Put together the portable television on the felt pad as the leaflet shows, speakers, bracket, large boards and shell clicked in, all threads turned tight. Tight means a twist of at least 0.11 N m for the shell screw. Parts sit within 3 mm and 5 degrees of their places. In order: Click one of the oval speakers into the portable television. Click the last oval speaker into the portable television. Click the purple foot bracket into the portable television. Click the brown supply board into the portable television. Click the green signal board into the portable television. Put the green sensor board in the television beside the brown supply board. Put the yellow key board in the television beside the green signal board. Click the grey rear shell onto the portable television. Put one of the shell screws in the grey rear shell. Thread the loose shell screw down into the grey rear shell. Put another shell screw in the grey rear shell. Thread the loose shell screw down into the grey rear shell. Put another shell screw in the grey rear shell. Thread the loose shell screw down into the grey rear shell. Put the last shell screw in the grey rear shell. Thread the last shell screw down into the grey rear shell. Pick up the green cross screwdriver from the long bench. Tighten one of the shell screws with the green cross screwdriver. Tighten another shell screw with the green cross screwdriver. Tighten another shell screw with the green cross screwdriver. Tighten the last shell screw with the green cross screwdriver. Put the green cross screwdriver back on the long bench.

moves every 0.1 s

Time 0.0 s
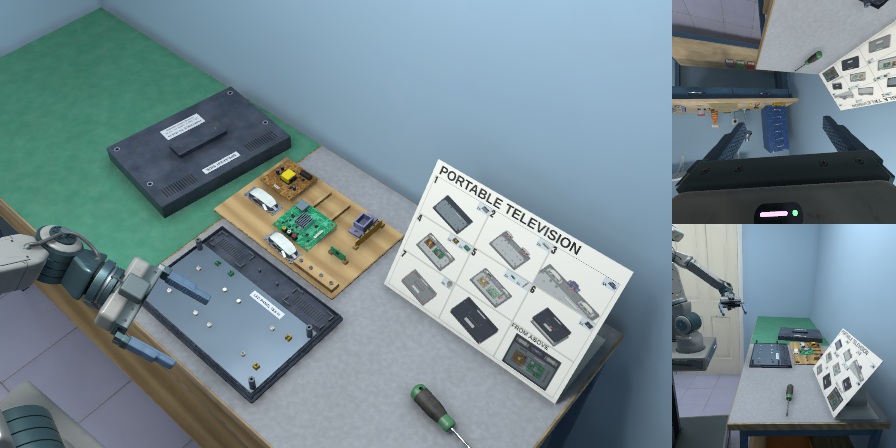C548 R442740411585546473532497595110e356669360

hold
B498500504
B493500515
B486500531
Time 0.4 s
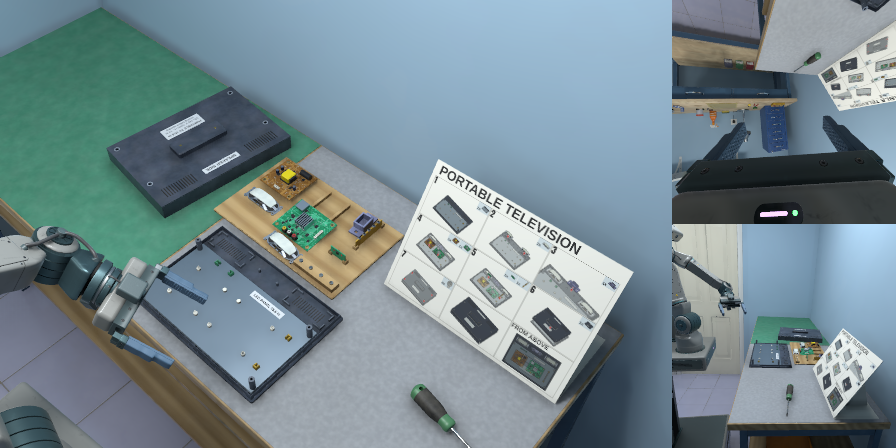C548 R440740411585546475530498595110e355669359

B479499548
B473498561
R499500500 B468498570
B466498573
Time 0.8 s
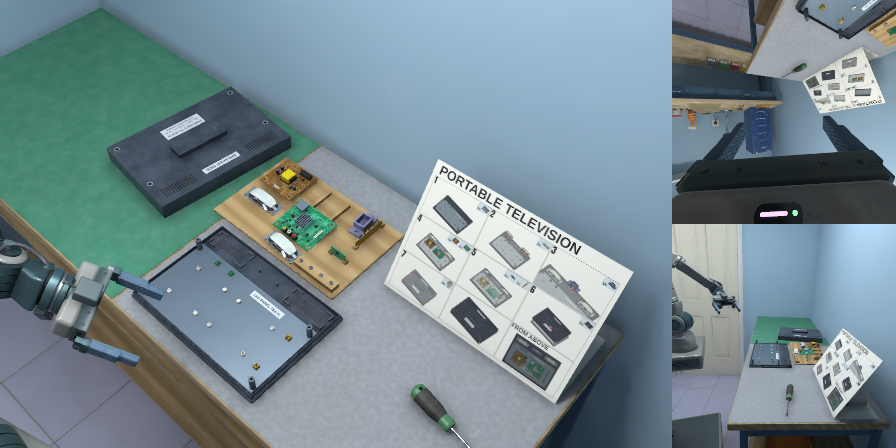C548 R426740413588546488515497599110e350669348

B465498575
B466497576
B468498571
B472498562
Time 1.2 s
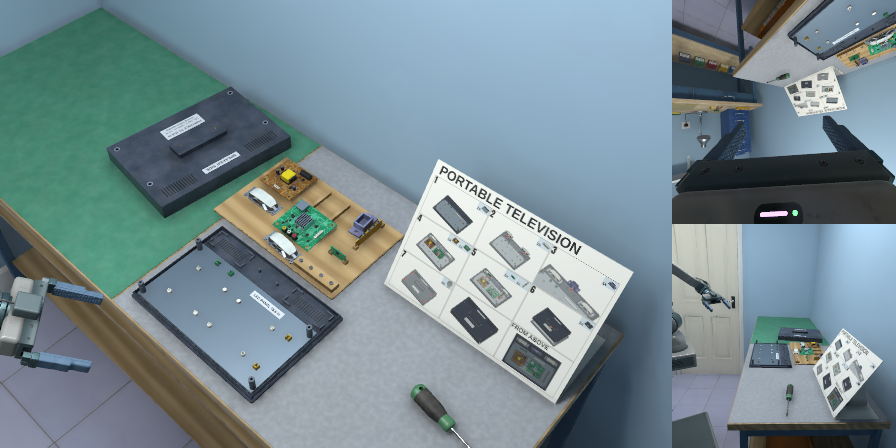C548 R404740410588546509492497600110e345669332

B477499548
B483499536
B490499520
R501500501 B498500509
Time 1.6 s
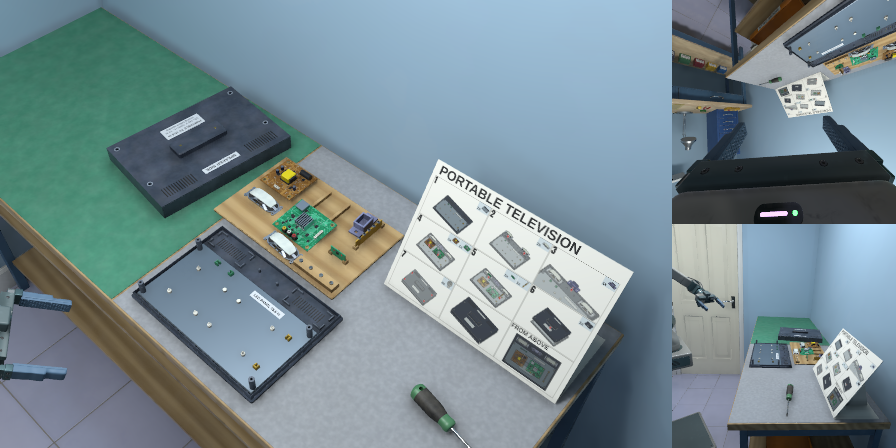C548 R395740408587546517482497598110e344669322

B508500507
R501500501 B518500515
B527500526
B536501537
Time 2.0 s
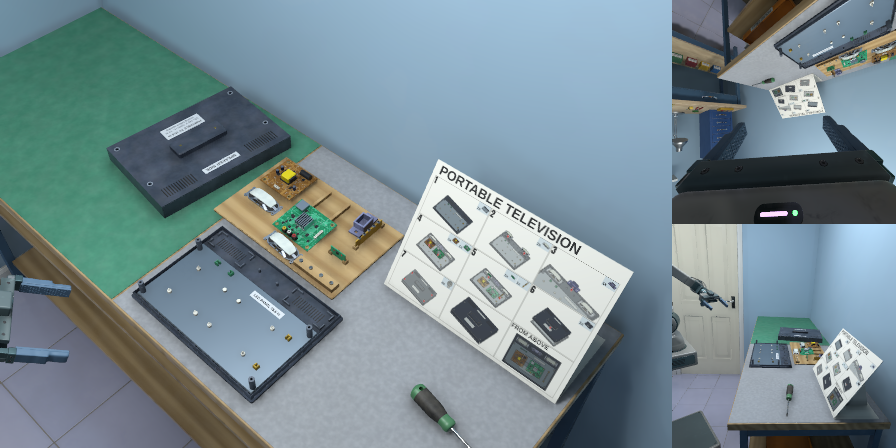C548 R393740417586546521478497598110e345669328

B545502546
B553502553
B559503556
R499500501 B564503561
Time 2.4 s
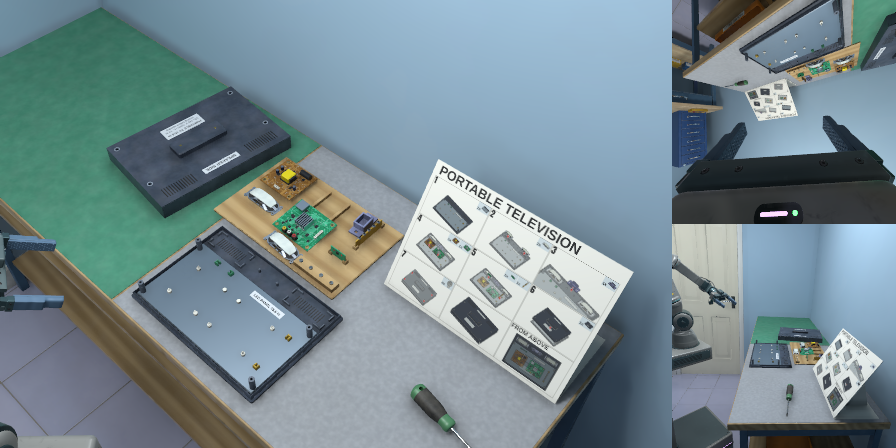C548 R382740443582546533464497593110e348669346

B569504567
B572505569
B574505571
B573505569
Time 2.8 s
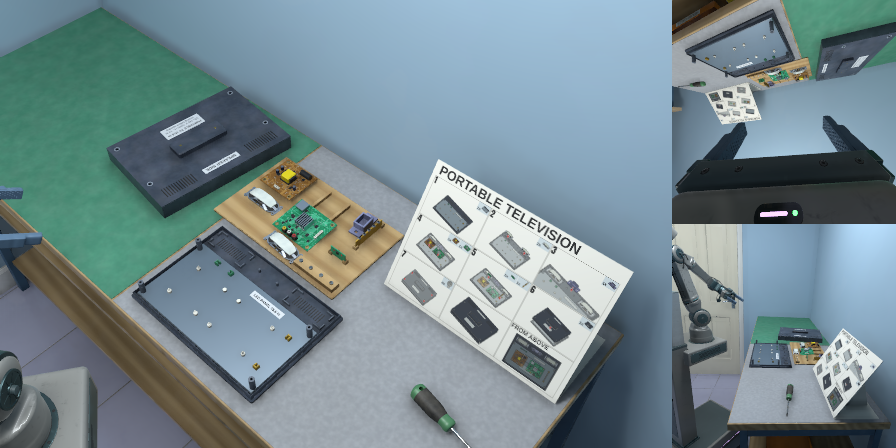C548 R361740475574546549446497584110e346669373

B572505567
B570505566
B566504561
B561504555
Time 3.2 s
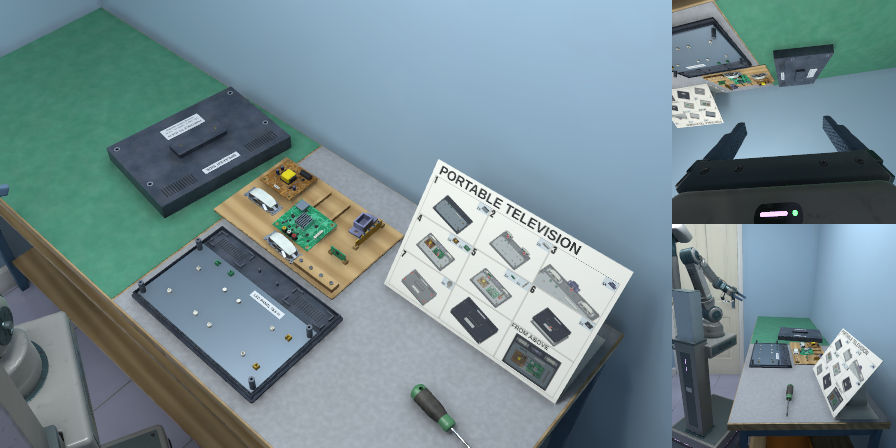C548 R336740501564546561432498573110e340669398

B555503550
B547503544
B539502535
R501500499 B530502526
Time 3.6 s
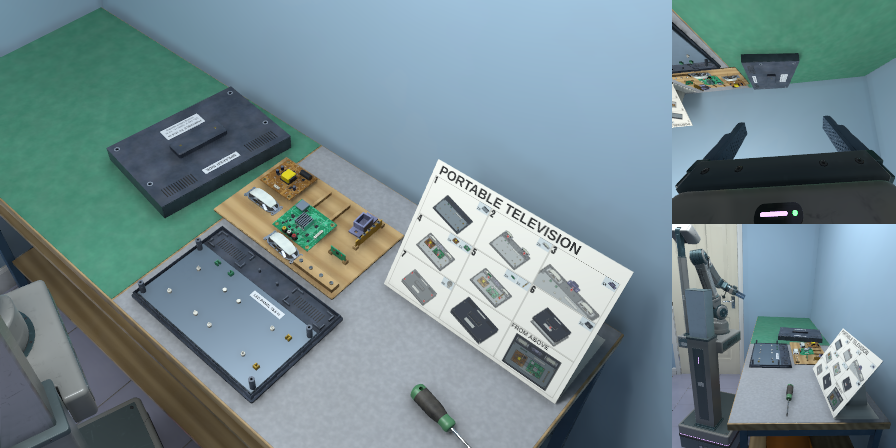C548 R316740515556546569423497564110e333669415

B521501516
R502500500 B510501508
hold
hold
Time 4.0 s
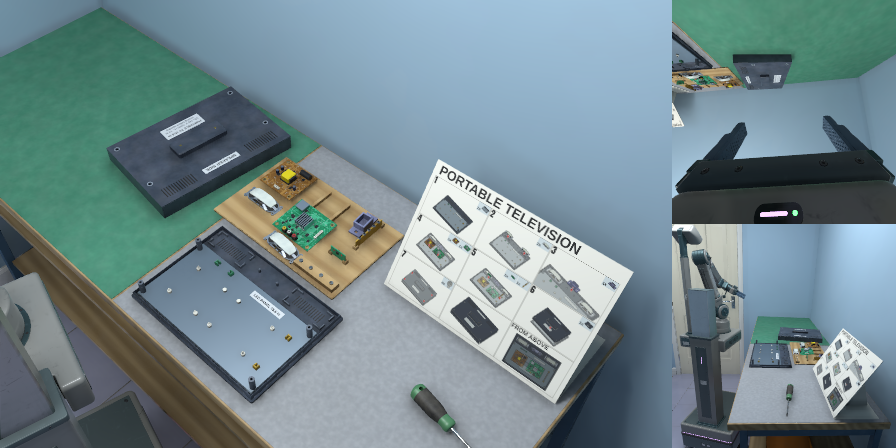C548 R313740518555546570422497563110e331669419

hold
hold
hold
hold
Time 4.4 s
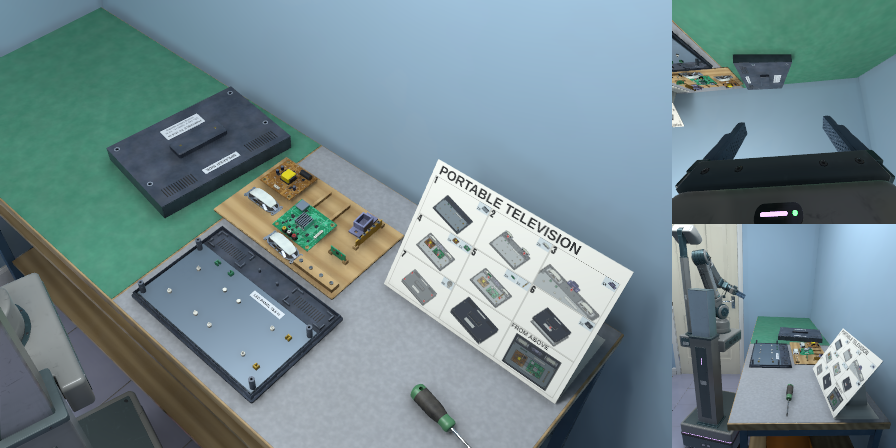C548 R313740518555546570422497562110e331669419

hold
hold
hold
R508504502499501504460 B500500500
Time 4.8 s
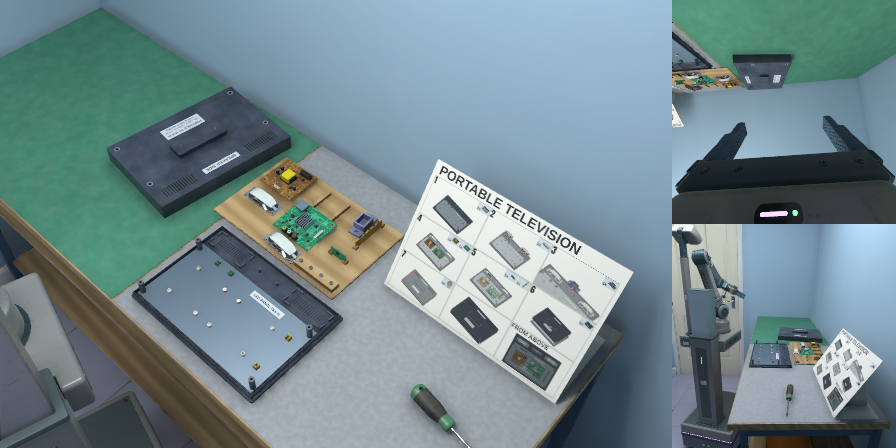C548 R313740518554546570422497562110e331669419

R518509504497503510460
R533517508494505518460
R544522512491508524476
R553527513490511528500
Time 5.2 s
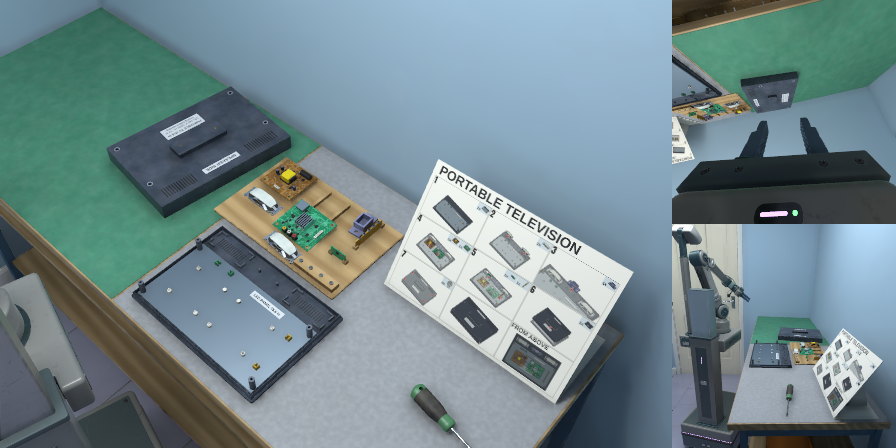C548 R328748522545566560431484570046e334670415

R556529512489512529500
R557530511488513529500
R557528512487514528500
R557528514488516524500
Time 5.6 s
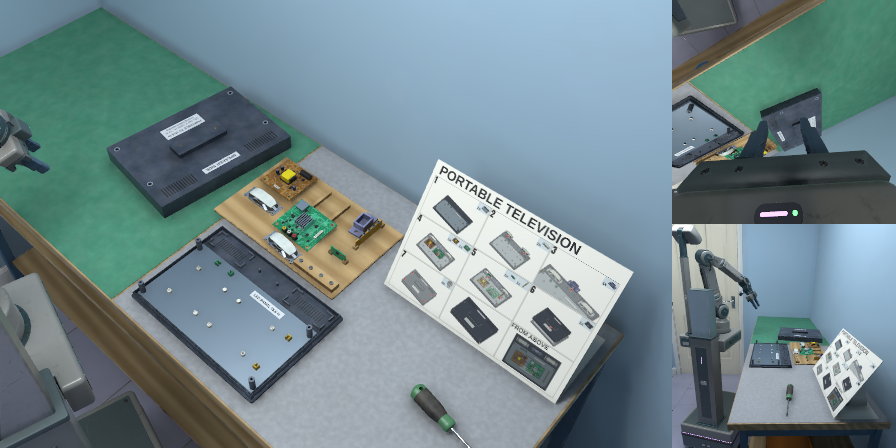C548 R351760527523589539455474585046e339668422

R558526514490517520500
R559525515495518513500
R561524516501518506500
R562525517505519501500
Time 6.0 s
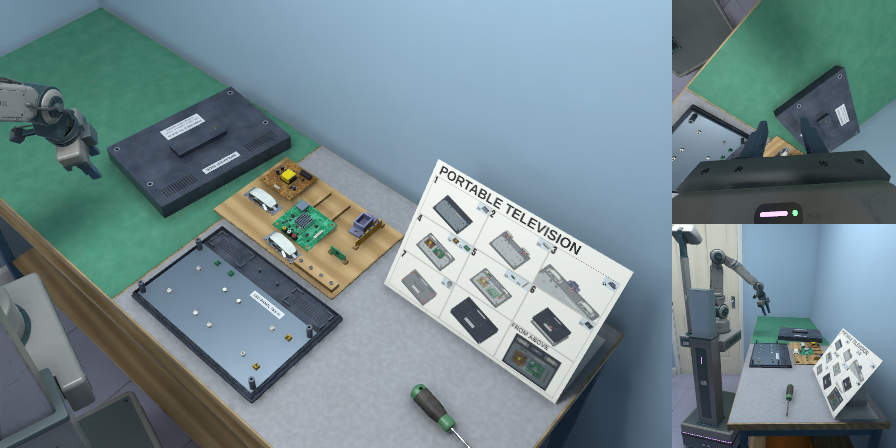C548 R375770533516594531482472594046e337665446

R563524517507519499500
R564524517506519499500
R564524516505519500500
R560524515502518503500
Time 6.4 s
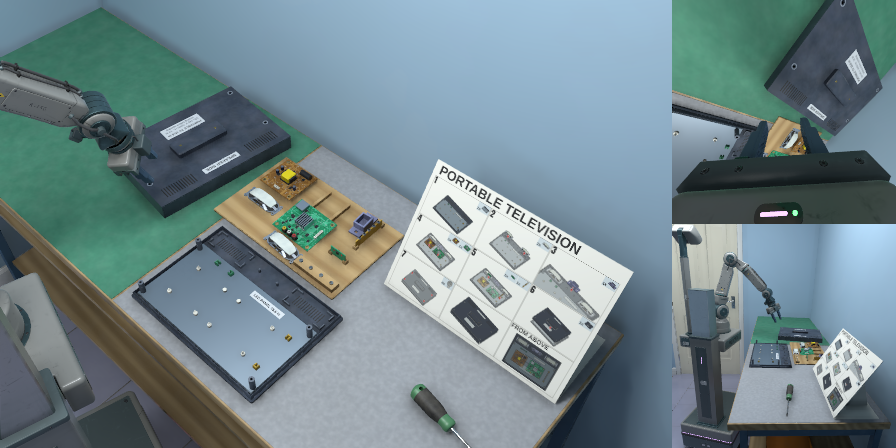C548 R401780540524591533507465593046e335668473

R556524515500517506500
R552523514497517509500
R551523513495516511500
R550522512494516512500
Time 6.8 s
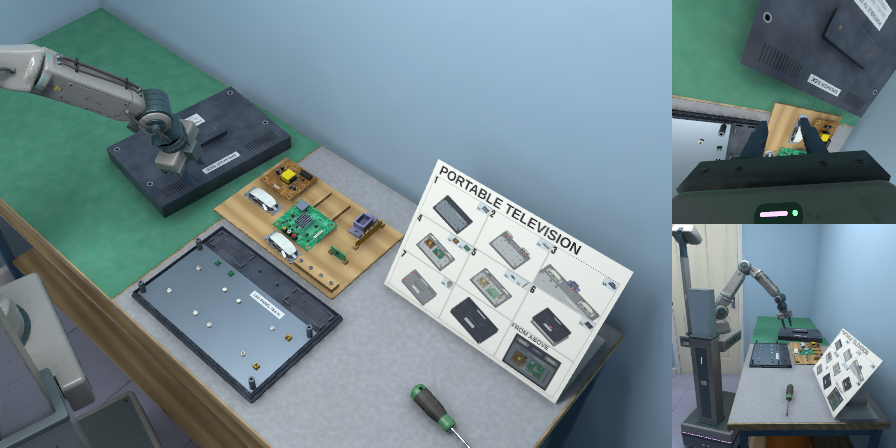C548 R423789546518596522533473590046e347680496

R550522512493516511500
R550522512493516510500
R550521512492516510500
R549520511492516509500
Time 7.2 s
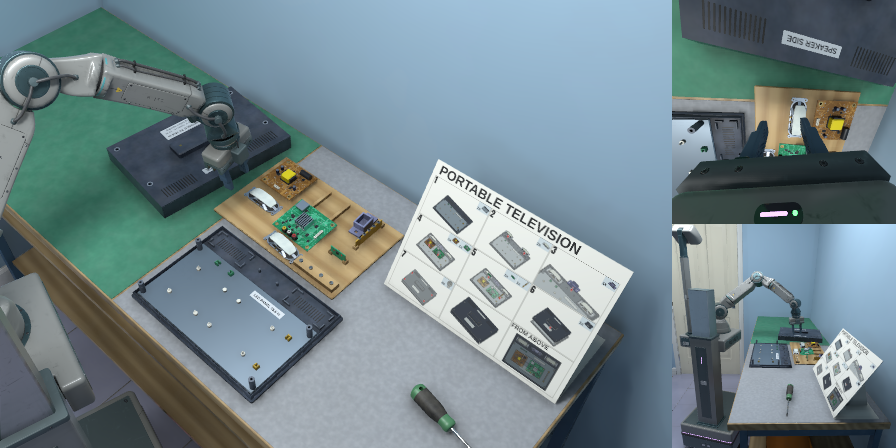C548 R443798550506599508556490582046e364700513

R545518510493515507500
R533514508495511505500
R522509506496507503500
R510504504498503502500
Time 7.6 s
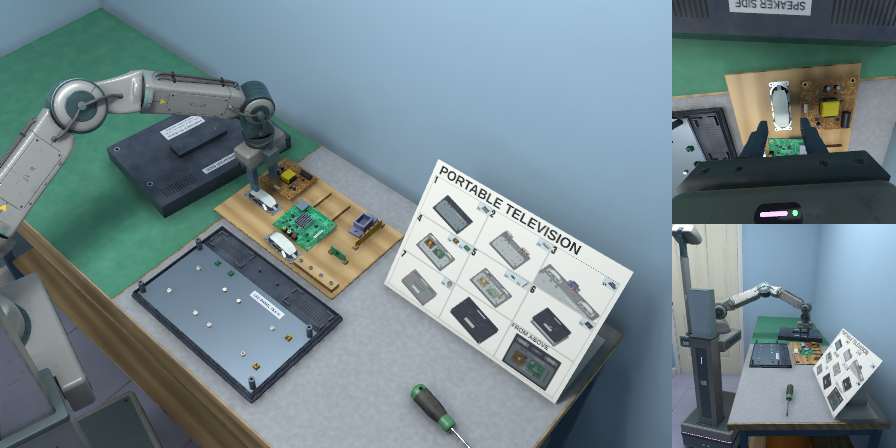C548 R456804553500600500568500573046e379718518

hold
R500499500
hold
hold
hold
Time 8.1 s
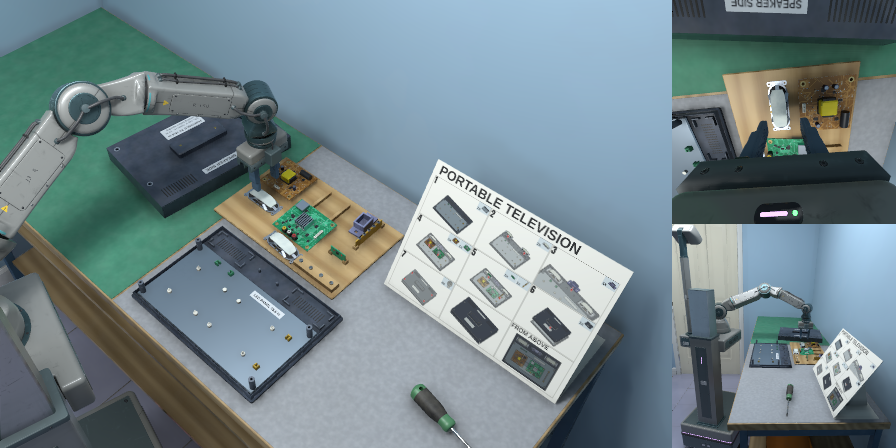C548 R456803553499600500568501573046e380720518

hold
R498505500500500499492
R496510500
R494518500
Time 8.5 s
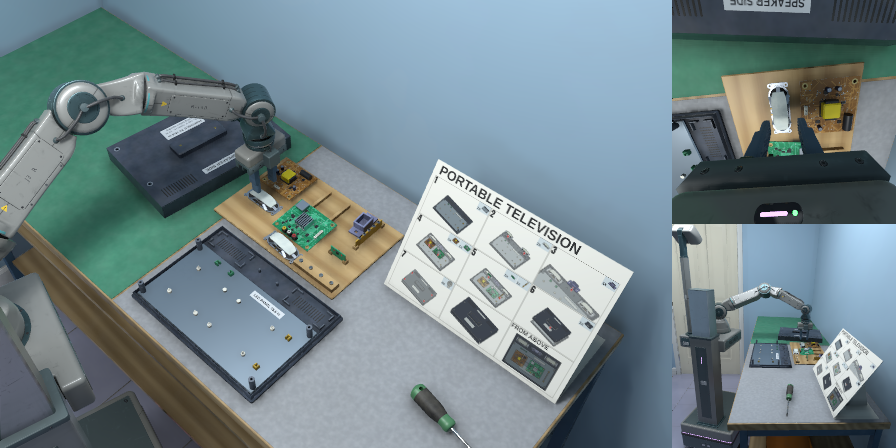C548 R455806553500600500568500573038e379720518

R494522499500499500500
R495523499e499509506
R498519500e499508504
R499514500e501506502
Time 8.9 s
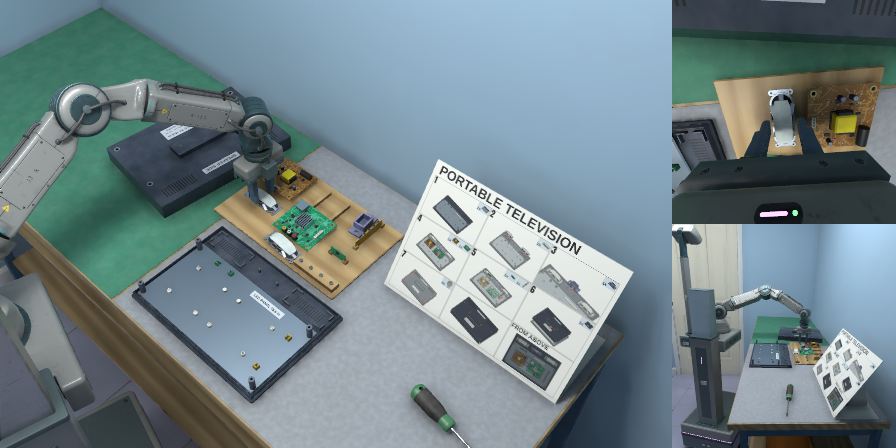C548 R453815553500600500567500574038e379723520

R500509500e500505502
hold
hold
hold
R500500499
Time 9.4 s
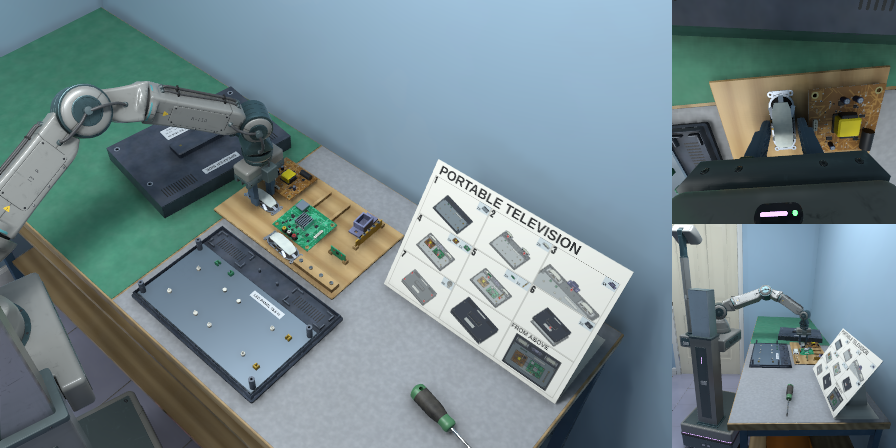C548 R453816553500600500567500574038e379724521

hold
hold
R500500500501500500462
hold
hold
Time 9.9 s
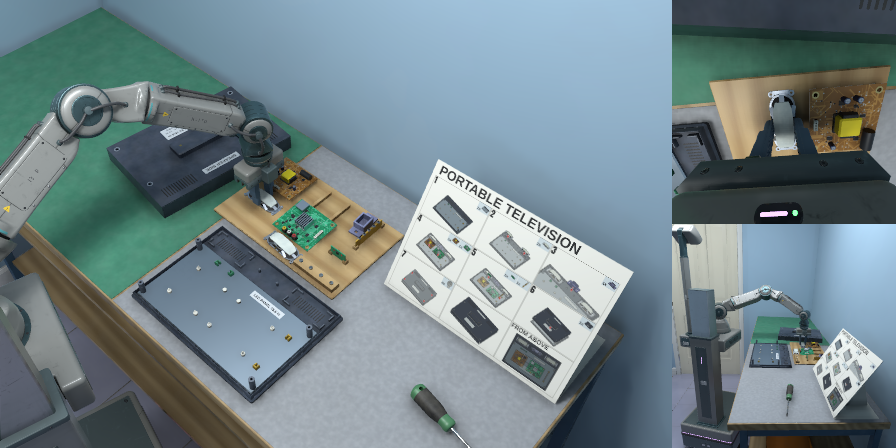C548 R453817553500600501567499574028e379724521

hold
R500498500
R500495500
R500490500
R500485500
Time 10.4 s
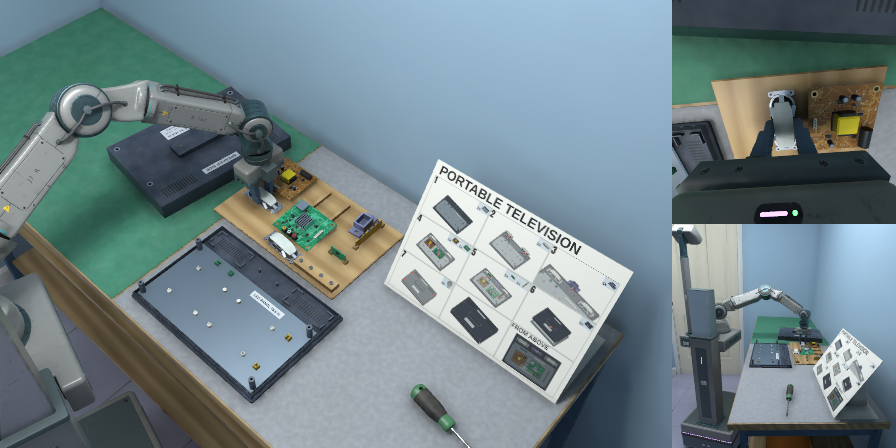C548 R453815553500600501567499574028e379723520

R498481496
R495478490
R490476479
R484475466
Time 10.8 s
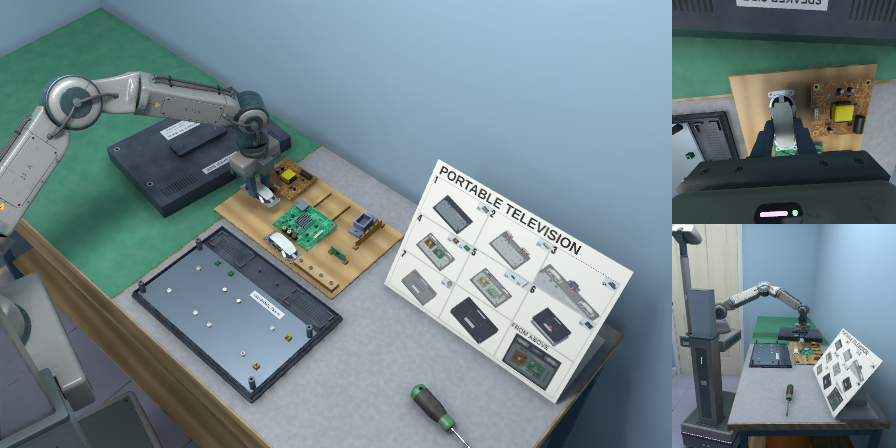C548 R452806549500600501567499574028e376715518

R479480455
R477488448499501500500e479464484
R477498448e482471485
R478506451e488477485
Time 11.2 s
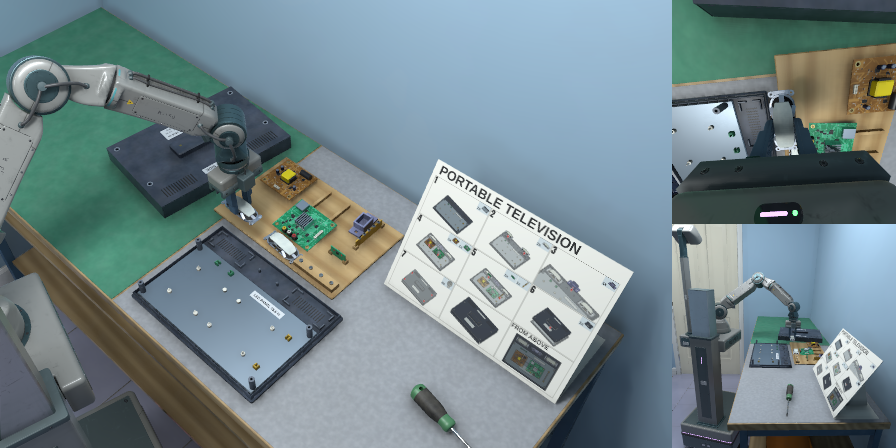C548 R443801530501600501568499573028e368700511

R482509460e494483487
R488508472e497489491
R493505485e499495495
R497502494e499498498
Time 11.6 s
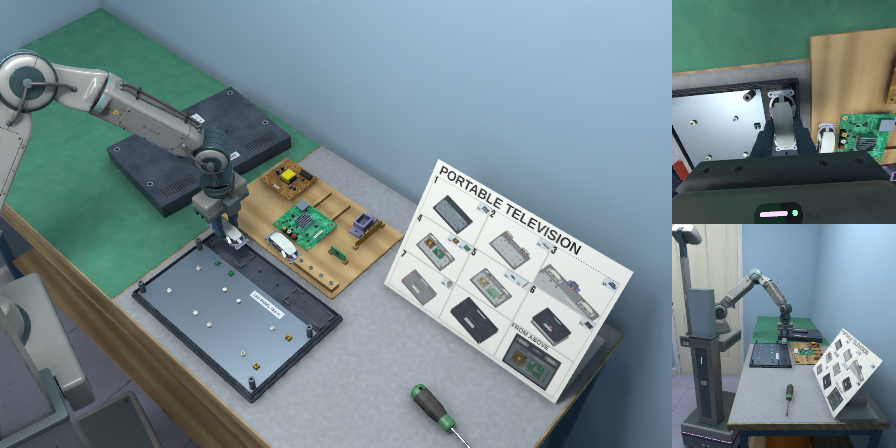C548 R437804517501600500568500573028e366695507

hold
hold
hold
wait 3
R501504499
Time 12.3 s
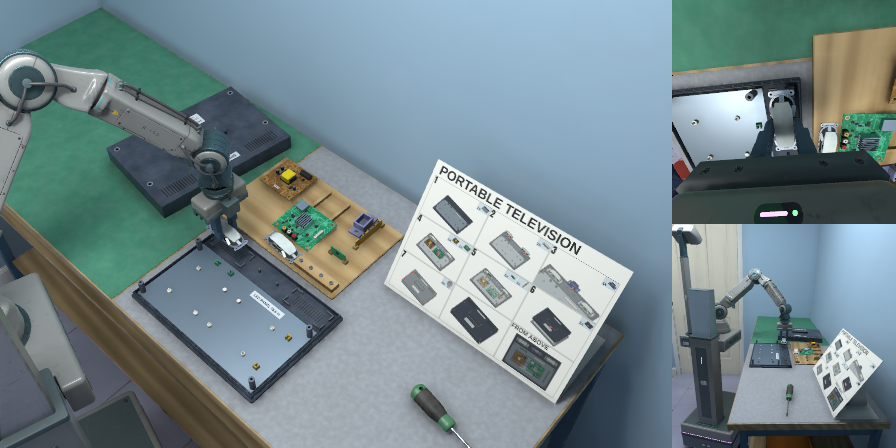C548 R437804517500600500568500573028e366694507

R502509498
R503515497
R503518497501499500500
R502517497
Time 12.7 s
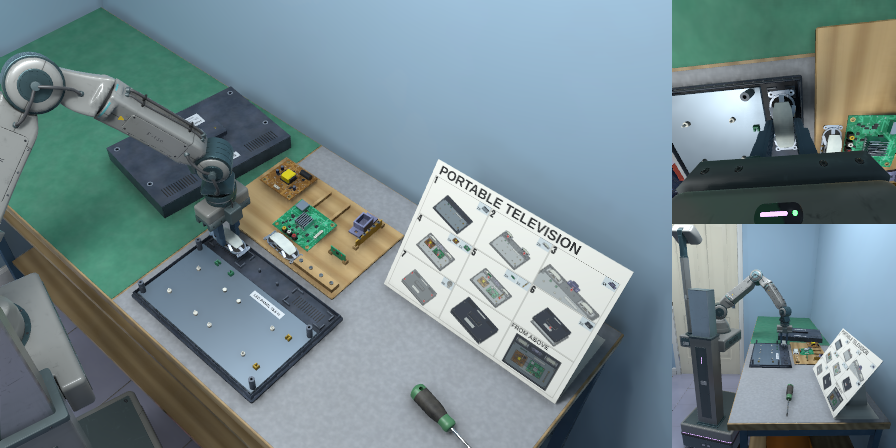C548 R438809516500600500568500574028e369697507

R501514498500499500500
R500512500
R500511500
R501512500
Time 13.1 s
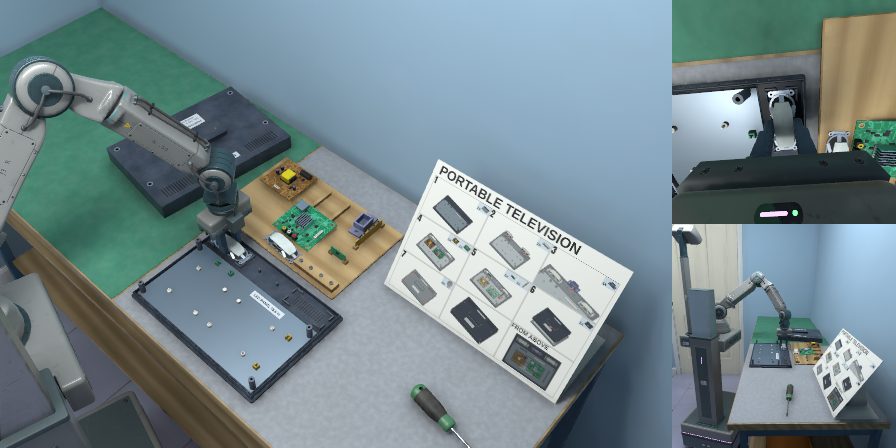C548 R439815515500600500567500574028e372700508

R500512500
R500513500
R500516500
hold
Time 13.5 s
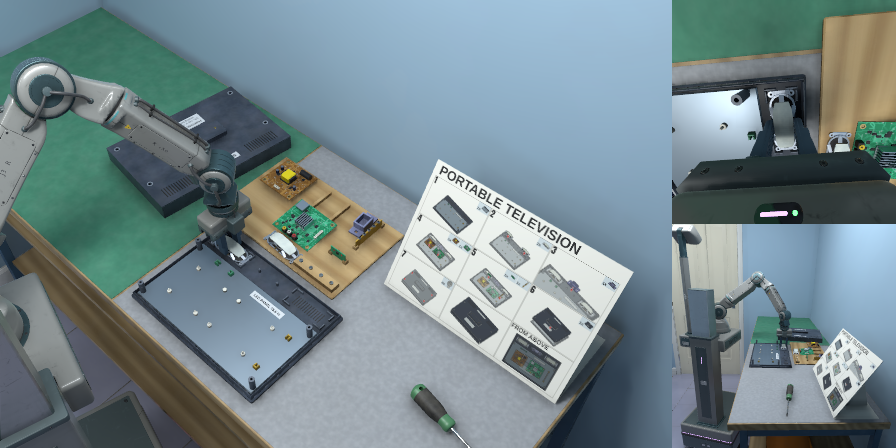C548 R439816515500600501567499574028e372700508

R500515500
R500511500e501506505
R500506500
R500501500
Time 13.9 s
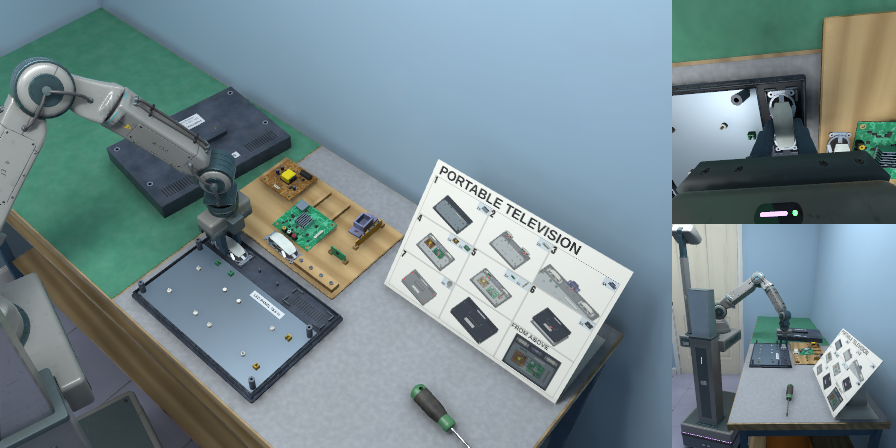C548 R439816515500600501567499574028e372700509

R500497500
R500496500
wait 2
R500500500
hold
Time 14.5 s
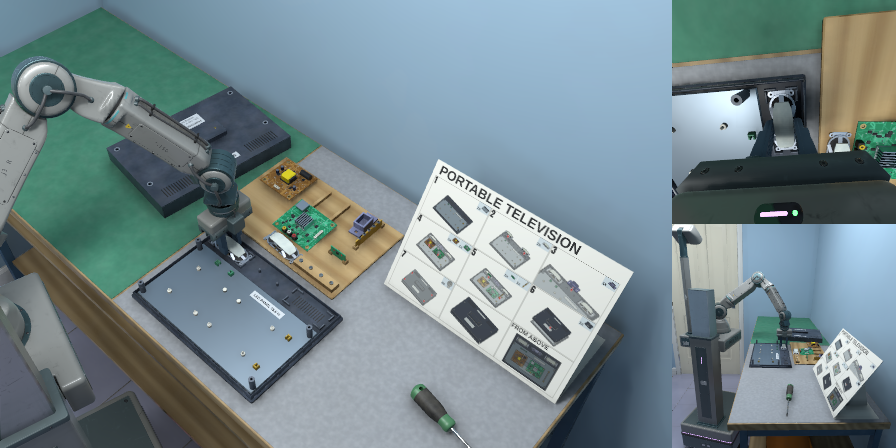C548 R439816515500600500567500574028e372700509

hold
hold
R499500500500500500510
R499500500500500500507
hold
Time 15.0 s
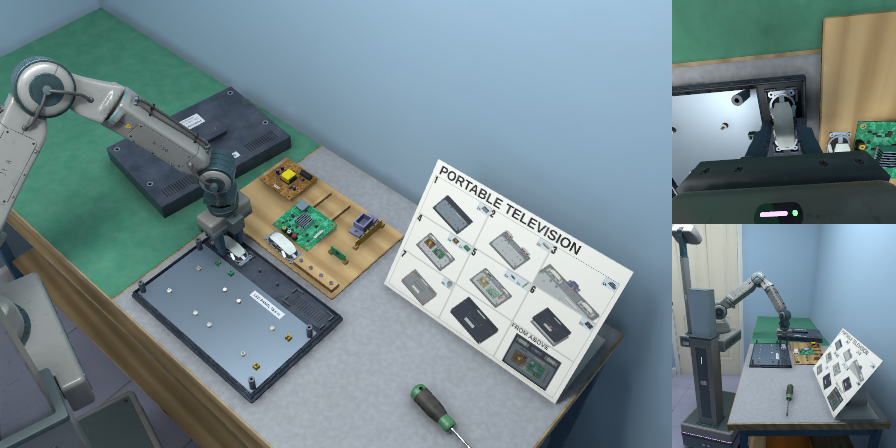C548 R438815515500600500567500574035e372700509

R500500500
R500498499
R501494499
R501490500
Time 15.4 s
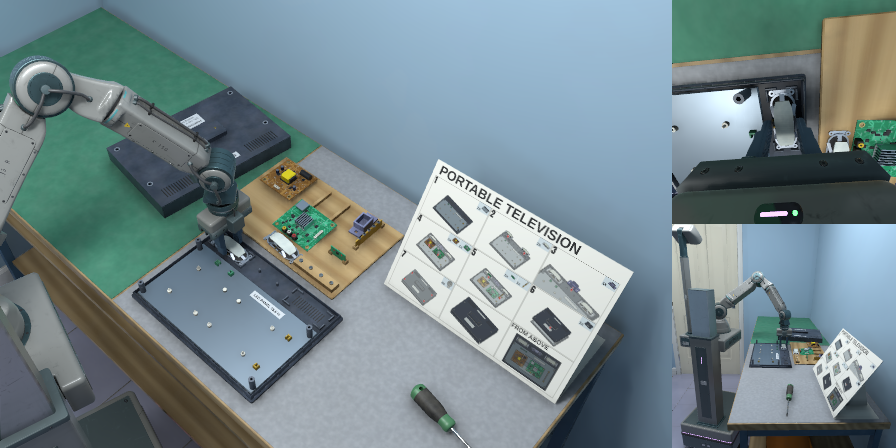C548 R439814515500600500567500574035e371699508

R500486500
R502483500
R509480501
R520480503500502500511
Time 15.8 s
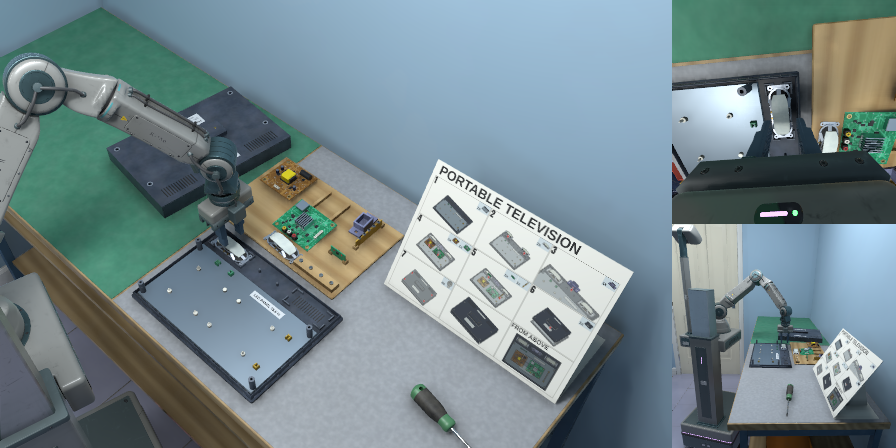C548 R441807516500600501567500574035e370697507

R534484505500504500500
R544491507500505500500e525523504
R548501508500504500500e531531505
R543508507500504500500e531532504
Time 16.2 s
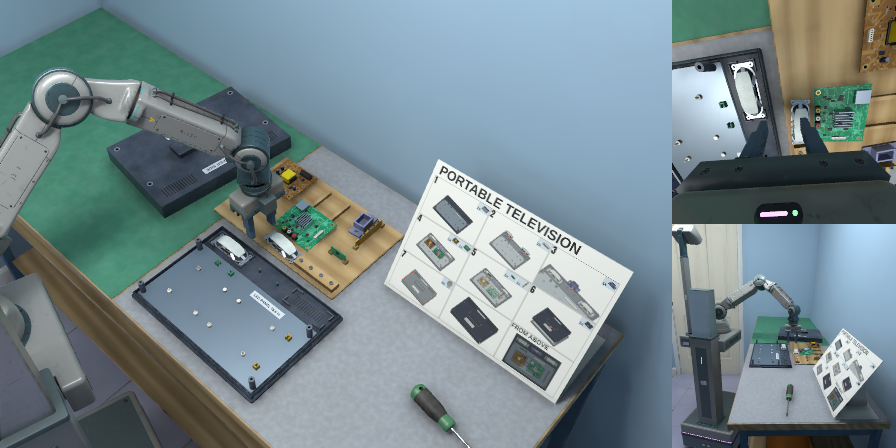C548 R458804519500600500572500570046e379705508

R530510505500503500500
R517508502
R507504501
R502501500
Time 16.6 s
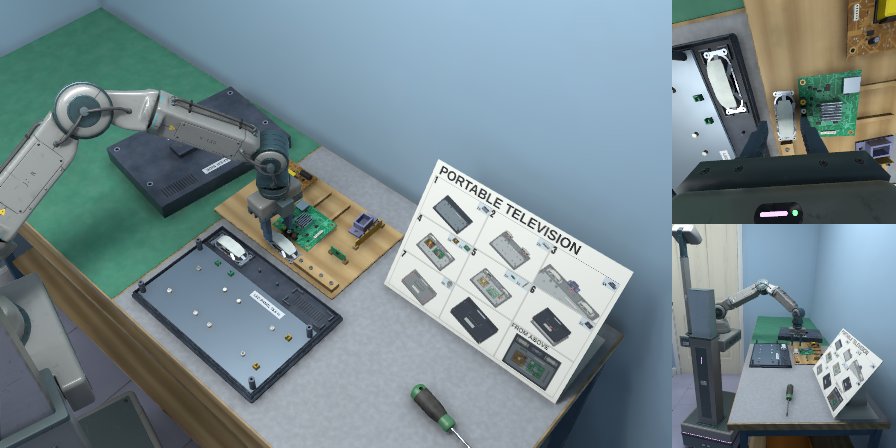C548 R465807519500600500573500568046e386712508

hold
hold
hold
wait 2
R502505498500501500492
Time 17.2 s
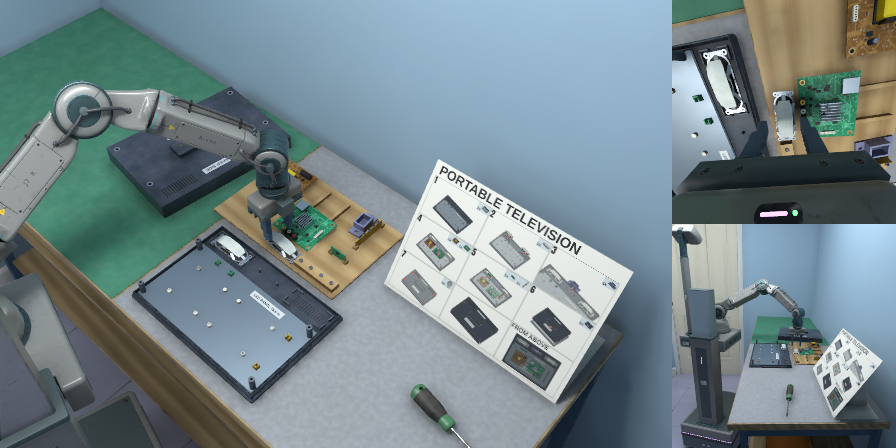C548 R465807520500600500573500568046e386712508

R504511497
R505518496
R504520497
R502517498
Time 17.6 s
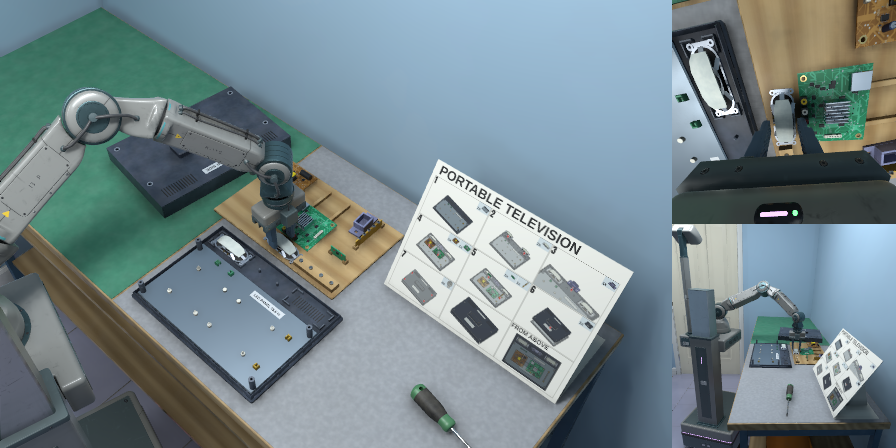C548 R467814518500600500574500568038e389715508

R500512500
R500506500
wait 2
R500501500
R500500500500501500500
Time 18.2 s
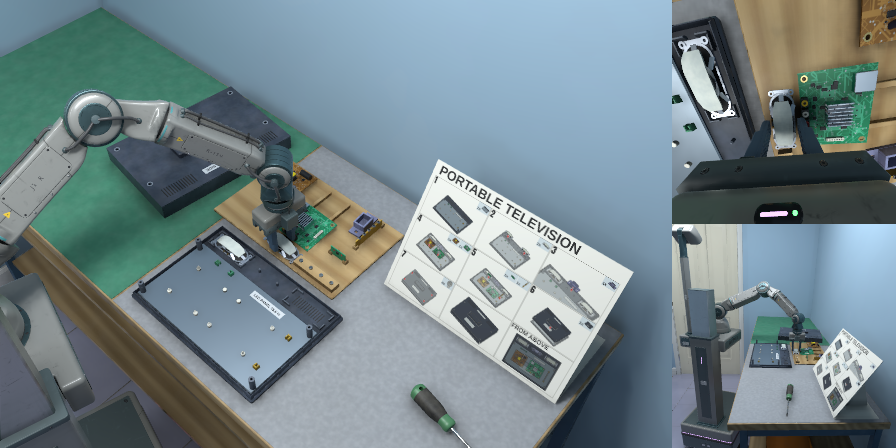C548 R467816518500600501574499568038e389716508

R500499500
hold
hold
hold
R499500500500500500462
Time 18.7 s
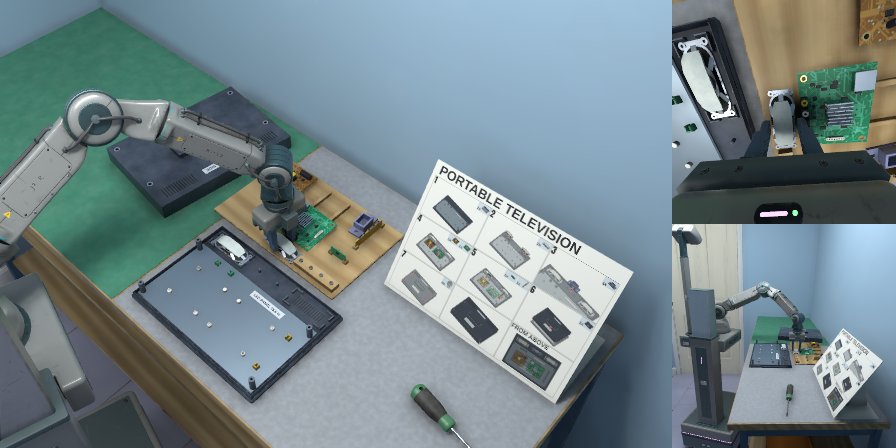C548 R467815518500600501574499567038e389716508

hold
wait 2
R500499500
R500497500
R500493500
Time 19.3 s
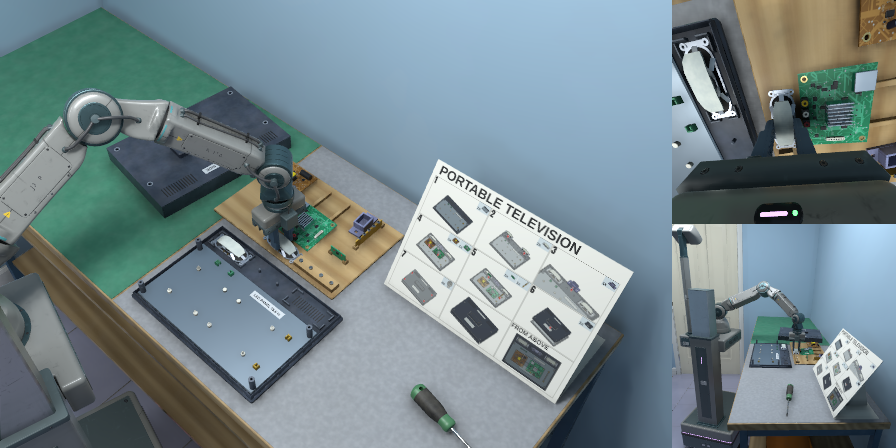C548 R467815518500600501574499567026e389716508

R500487500
R501482498
R503477491500499500500
R507475480500498500500e500489491
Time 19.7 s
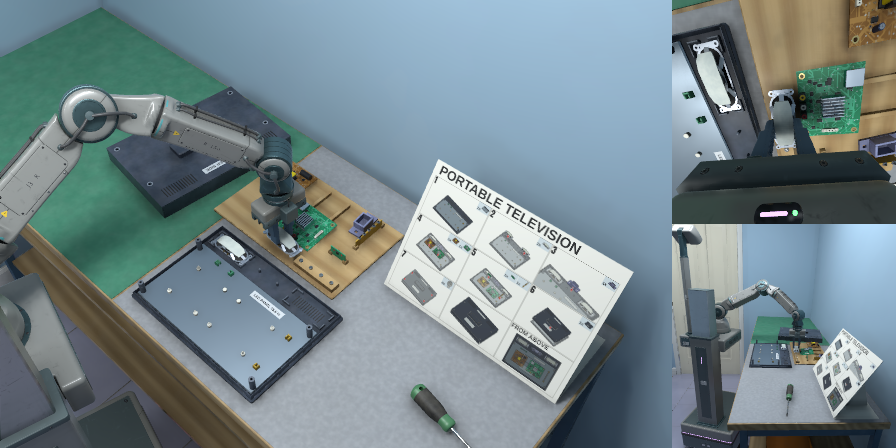C548 R467808517500600501574499567026e388712506

R512475465500497500500
R517479452500497500500
R520487444500496500500
R521496442499496501500
